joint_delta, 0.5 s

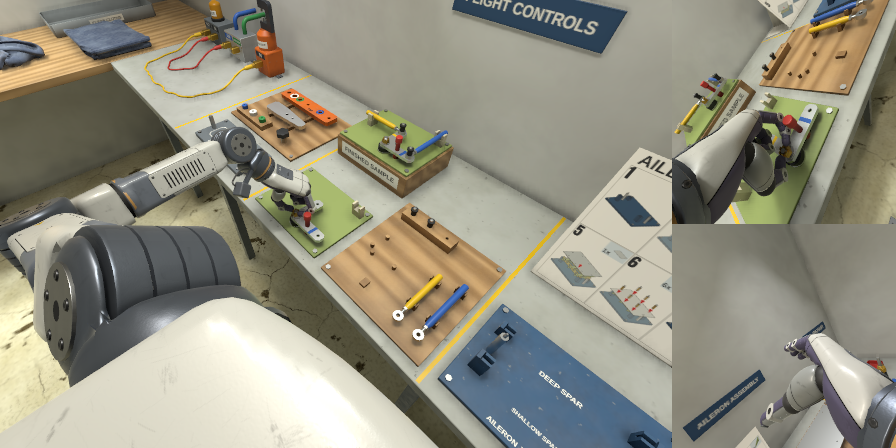R joints 32 54 23 137 28 -89 92, 477 -427 529, 94 20 -26, 29 -89 36, 96, tips 15 -12 123, 21 106 124, 4 106 125, -13 107 122, -28 104 102. L joints -39 58 35 101 93 -61 -51, 364 510 31, 0 0 -100, -82 57 -1, 1, tips 8 -35 107, 27 -56 108, 6 -45 70, -10 -42 62, -21 -41 56. Torso joints 766. Base. Head 49 50. Camera 100 58 605, 42 49 -77, 76 -65 0

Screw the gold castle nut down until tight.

R501500499500500500500500 L502501497498500501499509t510506500i491492500m500500500r500500500l500500500 B500500500 E500500
